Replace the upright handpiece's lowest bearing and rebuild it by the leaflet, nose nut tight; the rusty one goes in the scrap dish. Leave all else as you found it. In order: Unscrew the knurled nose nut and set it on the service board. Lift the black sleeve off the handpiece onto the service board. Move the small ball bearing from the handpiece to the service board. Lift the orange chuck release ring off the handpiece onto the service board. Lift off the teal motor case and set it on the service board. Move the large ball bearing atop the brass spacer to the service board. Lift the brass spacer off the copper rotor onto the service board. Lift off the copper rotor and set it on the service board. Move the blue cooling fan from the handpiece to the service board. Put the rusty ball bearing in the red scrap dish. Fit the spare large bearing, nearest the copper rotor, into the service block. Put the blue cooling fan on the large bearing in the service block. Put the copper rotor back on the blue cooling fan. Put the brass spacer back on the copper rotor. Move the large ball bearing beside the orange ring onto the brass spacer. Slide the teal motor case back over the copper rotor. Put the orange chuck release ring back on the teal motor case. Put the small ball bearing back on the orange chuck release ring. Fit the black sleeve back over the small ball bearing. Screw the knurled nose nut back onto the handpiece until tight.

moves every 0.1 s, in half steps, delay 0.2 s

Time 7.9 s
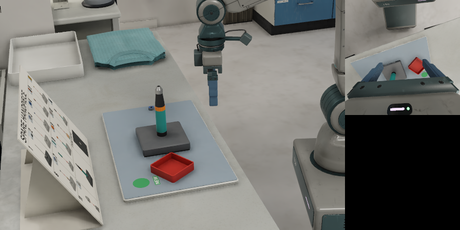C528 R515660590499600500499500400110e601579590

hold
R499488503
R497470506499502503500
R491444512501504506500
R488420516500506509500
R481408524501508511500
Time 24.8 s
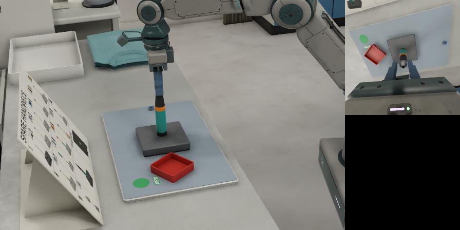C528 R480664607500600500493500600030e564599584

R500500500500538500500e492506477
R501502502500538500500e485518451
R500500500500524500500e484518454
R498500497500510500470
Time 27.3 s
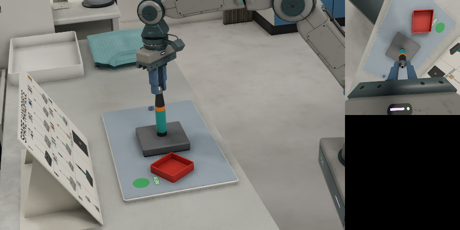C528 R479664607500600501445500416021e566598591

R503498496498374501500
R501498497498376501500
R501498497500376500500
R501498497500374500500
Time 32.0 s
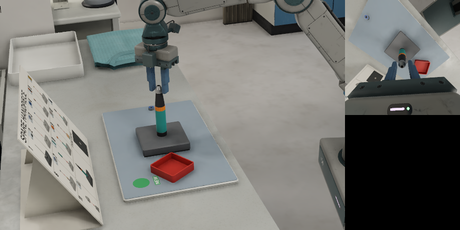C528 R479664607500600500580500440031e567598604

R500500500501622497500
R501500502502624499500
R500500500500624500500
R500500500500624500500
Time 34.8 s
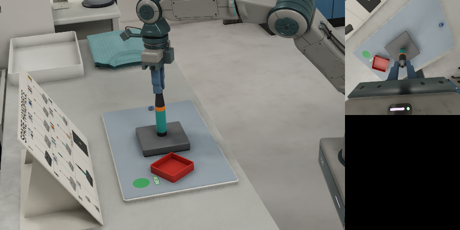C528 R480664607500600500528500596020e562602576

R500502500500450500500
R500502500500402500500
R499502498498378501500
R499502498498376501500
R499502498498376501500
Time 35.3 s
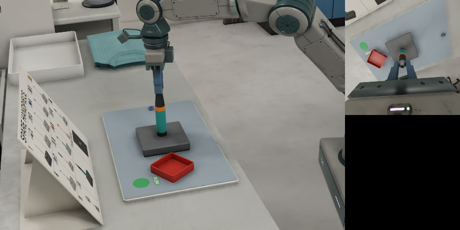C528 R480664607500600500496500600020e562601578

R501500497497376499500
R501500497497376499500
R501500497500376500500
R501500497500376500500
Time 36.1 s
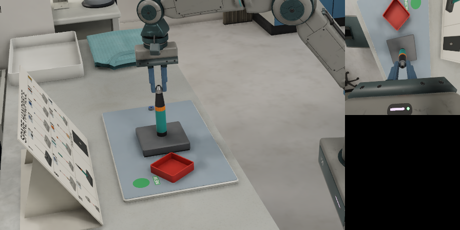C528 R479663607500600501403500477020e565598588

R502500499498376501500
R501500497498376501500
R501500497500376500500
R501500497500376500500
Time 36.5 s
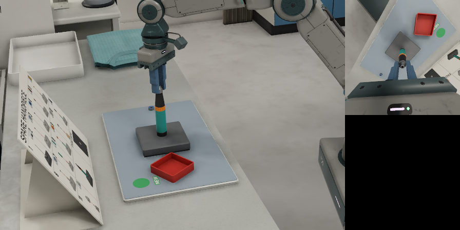C528 R479663607500600500455500410020e566598592

R501500497498376501500e501500513
R501500497498376501500
R501500497500376500500
R501500497499376498500
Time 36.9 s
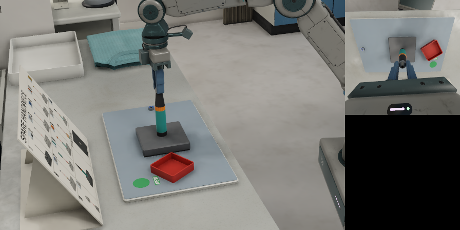C528 R479663607500600500541500409020e567597596

R501500497497378499500
R501500497498378501500
R501500497498376501500
R501500497498376501500
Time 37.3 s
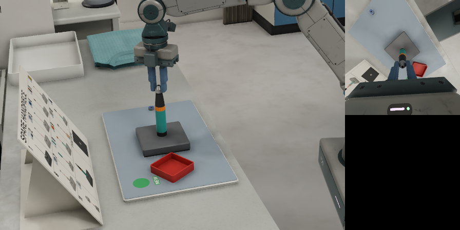C528 R479663607500600500596500473020e567598600

R501500497498376501500
R503500496498376501500
R503498496497382499500
R503498496497410499500
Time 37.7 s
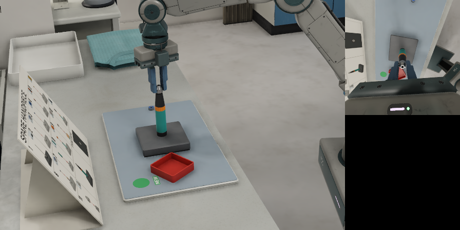C528 R479663607500600501582500557020e567598605

R503498496500440500500
R503498496500458500500
R503498496497462499500
R503500496497462499500e500506521
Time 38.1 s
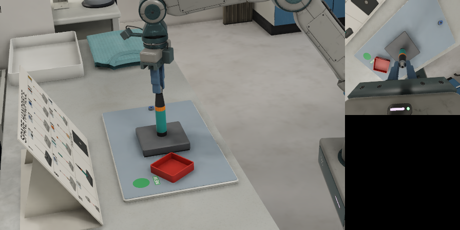C528 R479663607500600501530500595020e567599608

R503500496499462498500e498516549
R503498496499472498500e497520557
R503498498498486501500
hold
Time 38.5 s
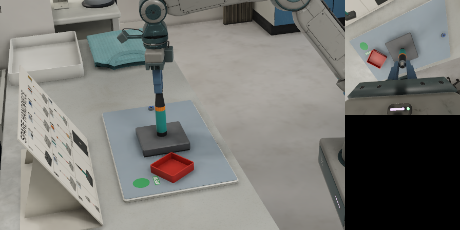C528 R479663607500600501503499600020e567600613

hold
R502498499500500500500
hold
hold
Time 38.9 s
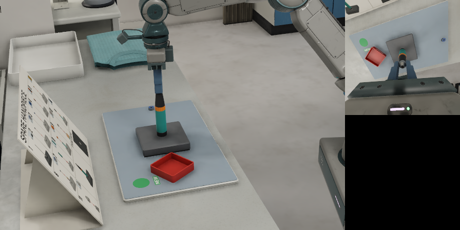C528 R479664607499600501496499600020e567602617

hold
R500500500500500500500
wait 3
R502500499500500500511
hold
R500498500500502500500
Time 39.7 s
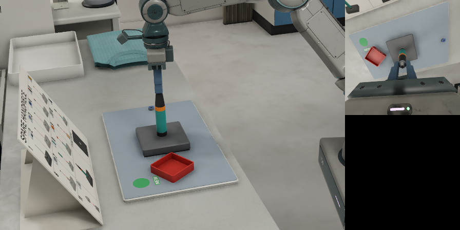C528 R479664607499600501495499600020e567602617

R500498500499540498500
R502500499499586498500
R502500499499614498500
R500500500500622500500
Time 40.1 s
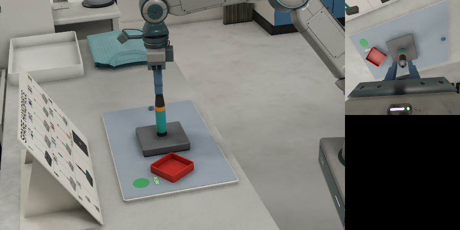C528 R479663607500600500505500600031e567602617

R498500501502624499500
R500500500502624499500
R502498499500624500500
R502500499500624500500
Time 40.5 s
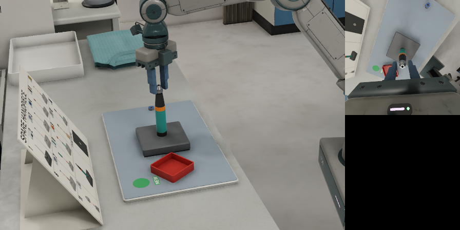C528 R479664607500600500578500563031e567600612

R500500500500624500500
R497500499501622497500
R500500500501622497500
R500502500502624499500
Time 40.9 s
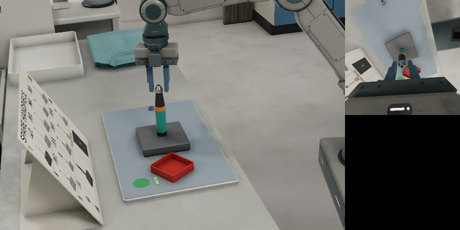C528 R480663607500600500598500480031e568598606

R501500502500624500500
R500498500500624500500
R500500500502622499500
R502500499502622499500
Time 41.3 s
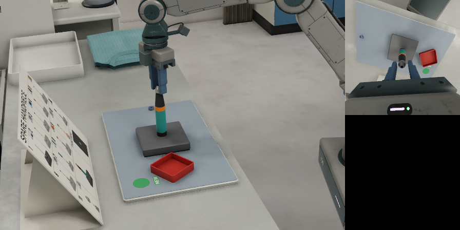C528 R480663607500600500547500412031e567598602

R500500500500624500500
R501500502500624500500
R500500500500624500500
R500500500500624500500
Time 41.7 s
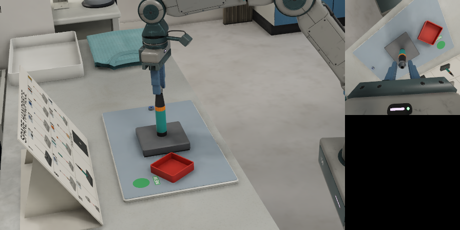C528 R480663607500600500452500412031e566597596

R500500500500622500500
R500500500501622497500
R500500500501624497500e495504487
R500500500500624500500
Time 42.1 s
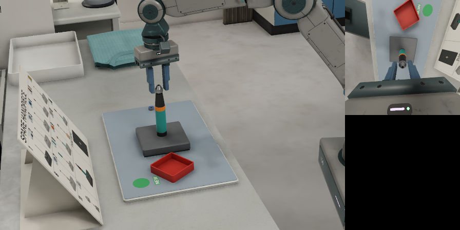C528 R480663607500600500402500481031e566598592

R501500502501624502500
R500500500500622500500
R499500498502622499500
R498500501502622499500
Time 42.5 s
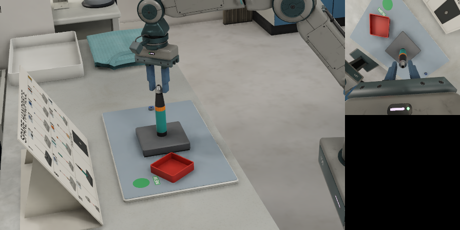C528 R480663607500600500416500555031e566598589

R500500500500600500500
R500500500500568500500
R501500502500546500500
R500500500500538500500
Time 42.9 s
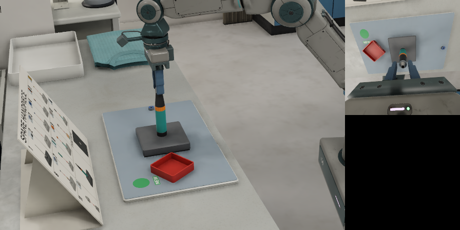C528 R480663607500600500489500599031e564599584

R501502502500538500500
R500502500501538497500e486516462
R500500500500532500500e479524441
R498498497500516500500
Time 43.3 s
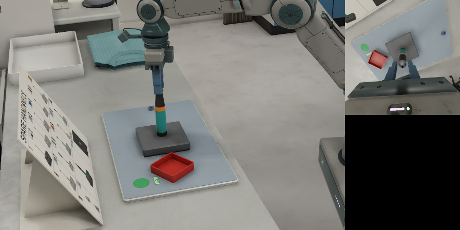C528 R480663607500600500514500599031e564599583

R500498500500506500470
hold
hold
hold
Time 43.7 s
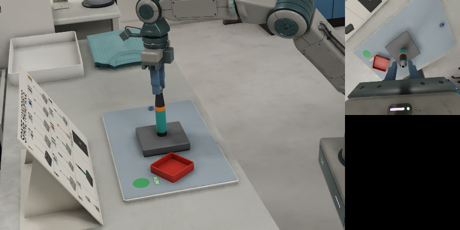C528 R480663607500600500528500596025e561602576

hold
hold
R500500500500450500500
R500500500500402500500
R500500500498378501500
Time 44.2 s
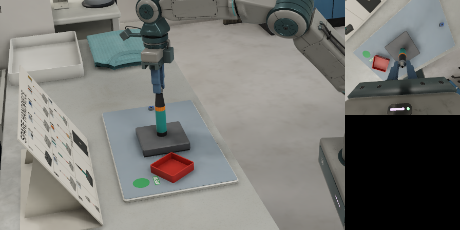C528 R480663607500600500526500596021e562602577

R500500500498376501500
R499500498498376501500
R501500497498376501500
R501500497498376501500
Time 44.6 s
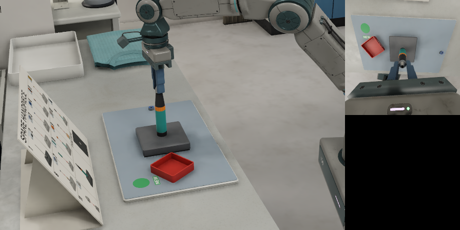C528 R480663607500600500444500583021e563600582

R501500497498376501500
R501500497498378501500
R501500497497378499500
R501500497497376499500
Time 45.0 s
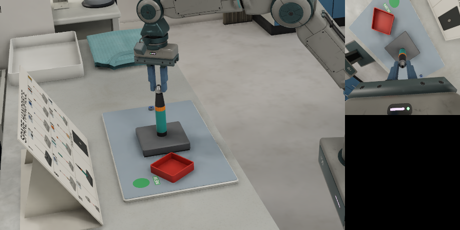C528 R479663607500600501402500521021e564599585

R501500497498376501500
R501500497500376500500
R502500499500376500500
R502500499497376499500
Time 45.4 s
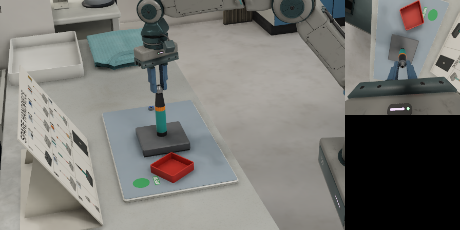C528 R479663607500600500422500438021e565598590

R502500499497378499500
R502500499500378500500
R502500499498376501500
R502500499498376501500
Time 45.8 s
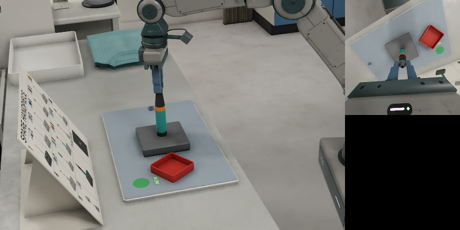C528 R479663607500600500509500400021e566597595

R502500499500376500500
R502500499500376500500
R502500499500376500500
R502500499500378500500
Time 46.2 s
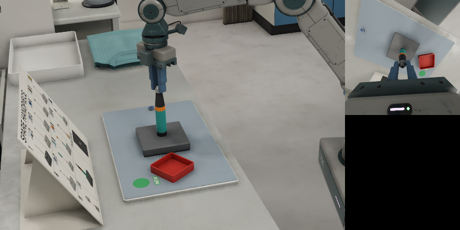C528 R479663607500600500576501435021e567597599

R502498499497378499500
R502498499497376499500
R502498499498376501500
R502498499500376500500e501502513
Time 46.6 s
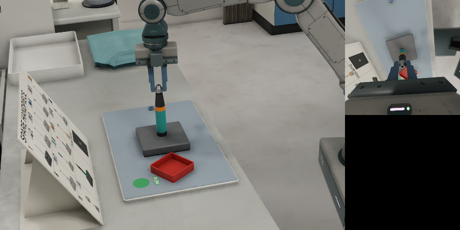C528 R479663607500600500599500516021e567598603

R500500500500382500500
R499500498500410500500
R502500499498442501500
R502500499498458501500
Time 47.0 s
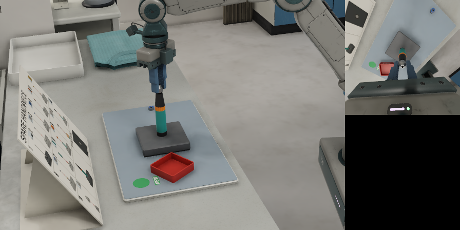C528 R479663607500600501551499586021e567598607

R500500500498462501500
R501500497500462500500e497508520
R501500497499462498500e496518550
R502496499499472498500e497522557
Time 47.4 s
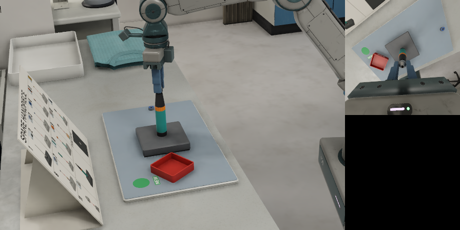C528 R480663607500600500517500599021e567599609

R500492500498486501500
hold
hold
hold
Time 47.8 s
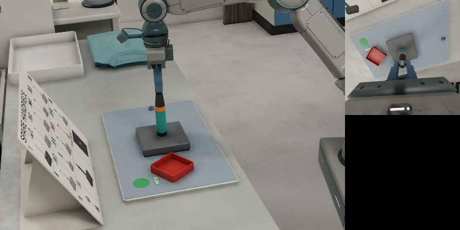C528 R480663607500600500497500600021e567602617

R500488500
R502476499500508500500
R504466503500538500500
R508466510500572500500
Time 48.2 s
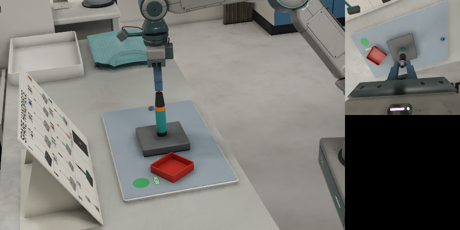C528 R480660607500600500498500600021e567601617

R513472516500598500500
R523482524501612497500
R532492533501620497500
R538498540502622499500e538474495
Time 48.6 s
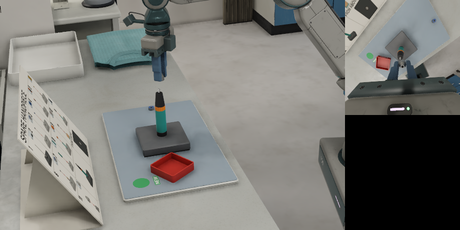C528 R482655609500600500549500587021e569599614

R541504541502620499500
R539508542500620500500
R535514538500622500500
R533518534502622499500
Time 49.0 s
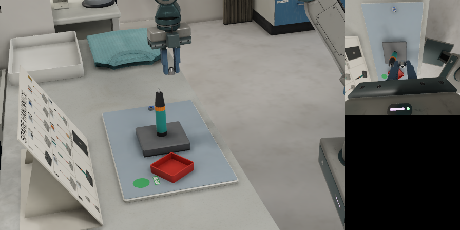C528 R489655617500600500598500520021e576594612

R532528533501620497500
R530542534500620500500
R529558532500622500500
R525572525500622500500
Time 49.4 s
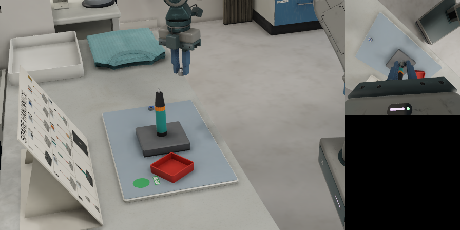C528 R497661626500600500571500430021e582590609

R520582519501620497500
R515588515502614499500
R510596510502580499500
R507602508500542500500
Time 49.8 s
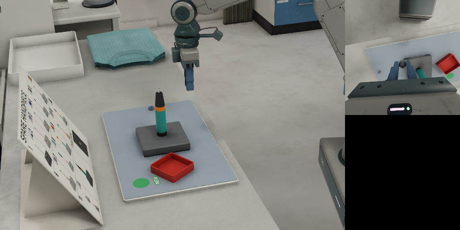C528 R501677630500600500495500400021e581590607

R505596504500516500500
R503582501
R502560499
R500542500
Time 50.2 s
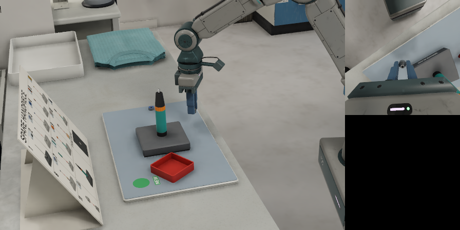C528 R502695631501600500475500403021e576593609

R500528500
R500518500
R500510500
hold
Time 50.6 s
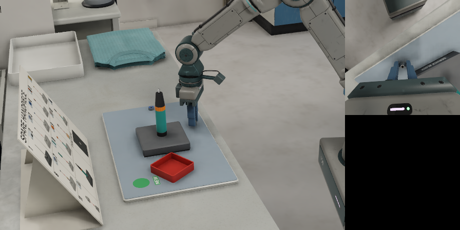C528 R502703631500600500475500403021e572596610

hold
R500500500
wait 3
R500500500500500500512
hold
hold
